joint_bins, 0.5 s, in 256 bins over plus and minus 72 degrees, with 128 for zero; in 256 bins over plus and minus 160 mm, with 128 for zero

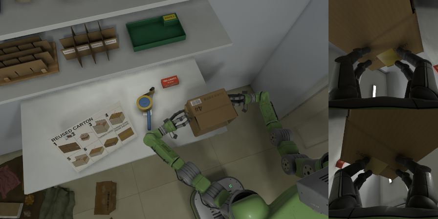R joints 19 22 35 24 140 -123 -94, 622 -121 158, 19 97 15, -63 0 77, 57, tips 18 -38 146, 18 35 145, -18 39 147, -18 -36 147. L joints 23 26 29 26 143 -129 -90, 620 164 160, 20 -97 16, 63 1 -77, 58, tips 19 38 146, 18 -36 145, -18 -37 147, -18 38 147. Torso joints 656. Base. Camera 202 478 1335, 39 -16 -91, -36 -93 1

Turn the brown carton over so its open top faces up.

128 82 162 150 98 173 165 127 128 128 128 128 131 129 128 127 127 128 127 128 131 83 160 153 98 171 165 125 128 128 128 128 127 130 128 128 128 128 128 128 128 128 128 128
